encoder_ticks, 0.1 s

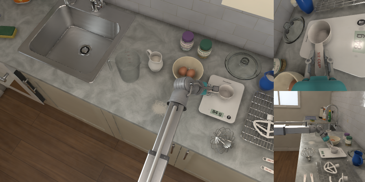R joints -50 164 197 -45 -65 -84, 736 632 53, 76 -8 -64, -40 -84 -37, 22. Torso joints 588. Camera 298 216 1139, 8 44 -89, 95 -31 -6
1476,164,197,1538,1314,1090,22,588

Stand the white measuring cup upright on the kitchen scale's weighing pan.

1476,164,197,1539,1313,1089,15,588
